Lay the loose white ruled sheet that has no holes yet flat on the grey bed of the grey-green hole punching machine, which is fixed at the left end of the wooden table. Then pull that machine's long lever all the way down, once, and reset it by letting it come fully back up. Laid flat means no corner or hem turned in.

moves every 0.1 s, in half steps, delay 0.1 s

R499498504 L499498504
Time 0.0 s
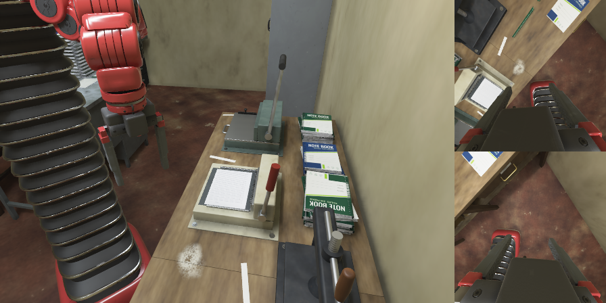C533 R344585291500600500417500444080e317519332 L457585357500600500417500444080e444519405

R499498504 L504500501497496503500
L509504499491492507496
L520512493483484517500
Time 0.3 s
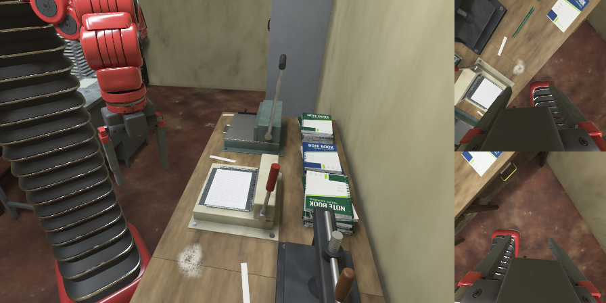C533 R344585291500600500417500444080e317519332 L457585357500600500417500444080e444519405

L530518488473476526496e556534539
L543526485463466535500
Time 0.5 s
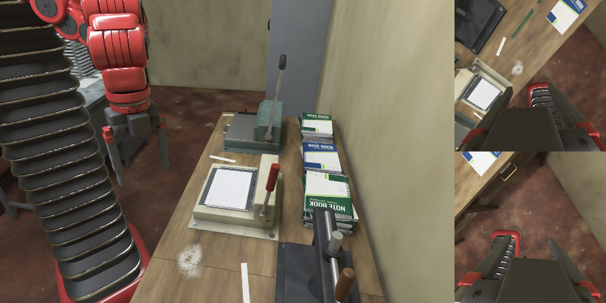C533 R344585291500600500417500444080e317519332 L459586356496600495420493440072e448522408

L553532485453458542496
L562534486447448546500e581576594
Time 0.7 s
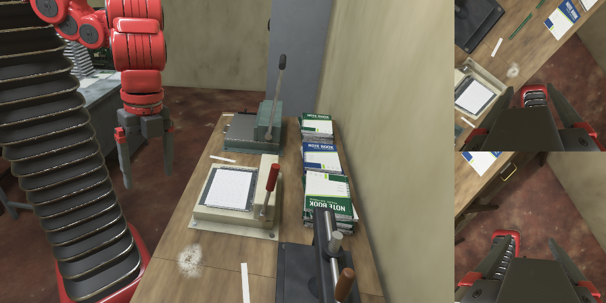C533 R344585291500600500417500444080e317519332 L461588355490599488424485436072e451524410

L569538493447442548494e571590603
L572540503448434544500
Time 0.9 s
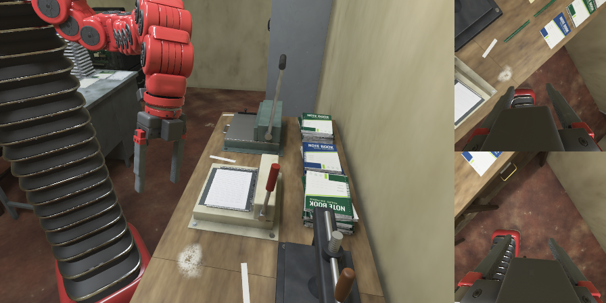C533 R344585291500600500417500444080e317519332 L465591354481595474435468431068e457530416

L572546513452430541493
L566542518461432534500
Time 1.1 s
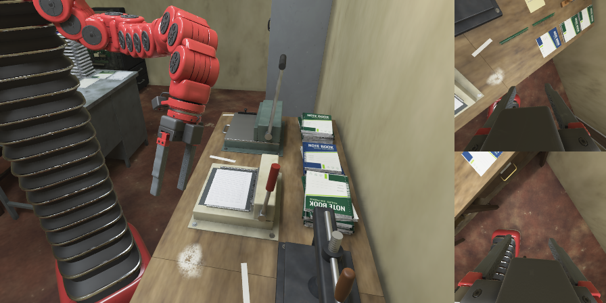C533 R344585291500600500417500444080e317519332 L471594354475588459451452427062e462536424

L552536521473444524500
L538526519483456515500e482558545
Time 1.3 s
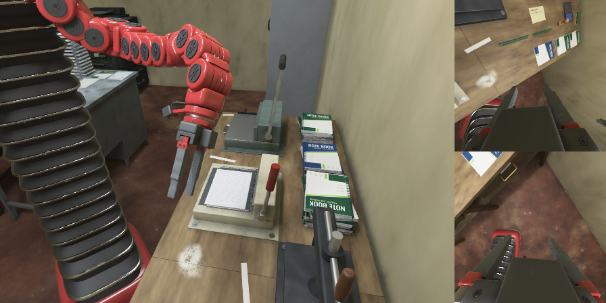C533 R344585291500600500417500444080e317519332 L476598355475580445471439426055e463545433

L531518514490464509500e467558517
L526520515493468508500e454572492
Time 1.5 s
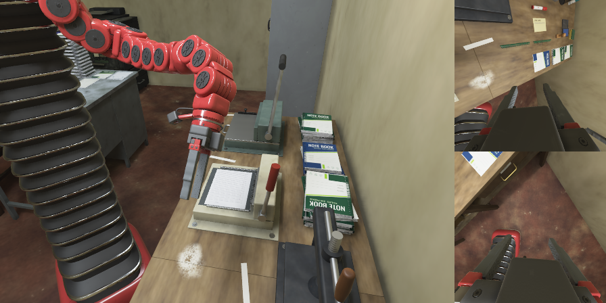C533 R344585291500600500417500444080e317519332 L480601356480575437486434427055e460552438

L529522518495466507494e448574475
L533530526498460506500e430574459
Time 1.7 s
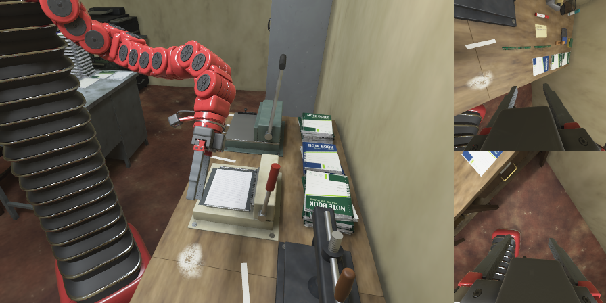C533 R344585291500600500417500444080e317519332 L482602357483573434491432427055e459555438

L533538537502454505500e417566448
L534544544504448506500e414558447
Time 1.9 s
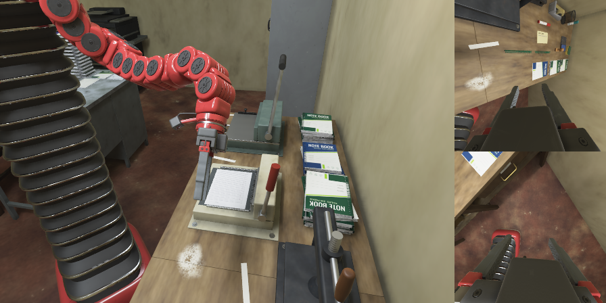C533 R344585291500600500417500444080e317519332 L485604359489572432501431427049e451563433

L534552556510440506493
L536560572516430504500
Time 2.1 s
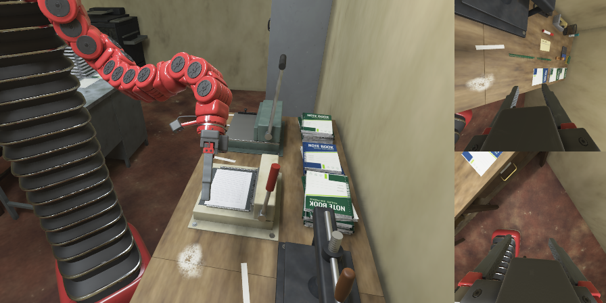C533 R344585291500600500417500444080e317519332 L488607362497573431512432428043e444567429

L534566589523420501493
L529568602529414497500
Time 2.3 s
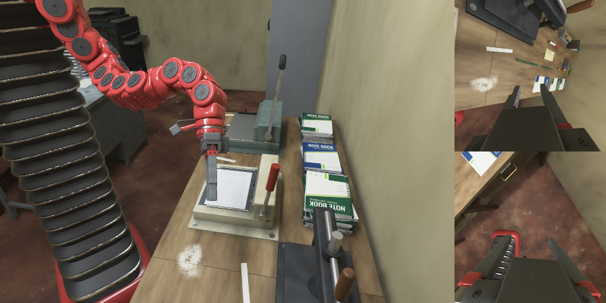C533 R344585291500600500417500444080e317519332 L490611365505574433522434428042e441568427

Re504500495 L522566612533412494494e396566448
L520560618533410487500e400572458
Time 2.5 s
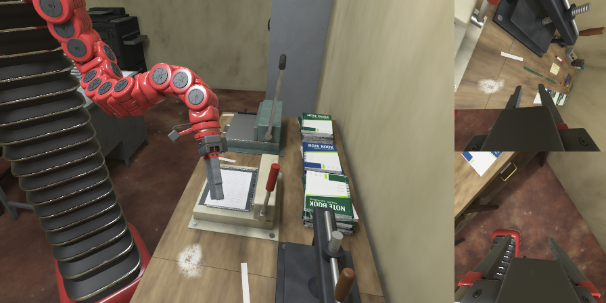C533 R344585291500600500417500444080e317519332 L493616372519578440538438431035e432571422

L517554625533410483497
L515548626531412476500
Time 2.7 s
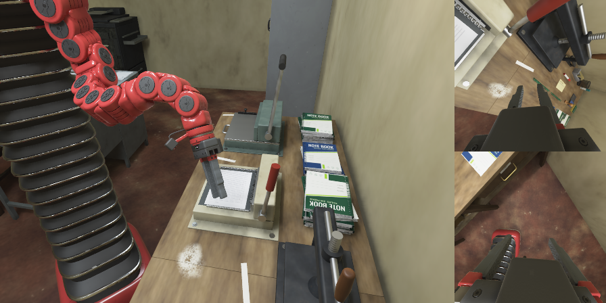C533 R344585291500600500417500444080e317519332 L494622381531583453553444436029e425576419

L509550635530412473500
L506550642528414466500
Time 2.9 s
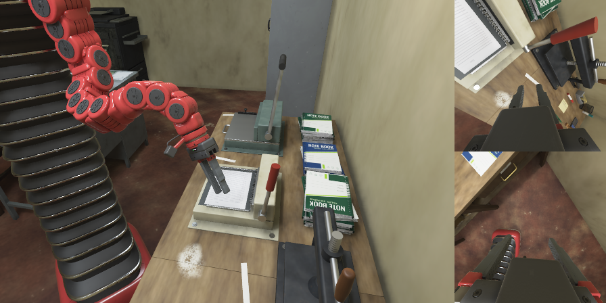C533 R344585291500600500417500444080e317519332 L495627391544584469564446445026e417581418

L503550650522416459500
L500552659519420452500
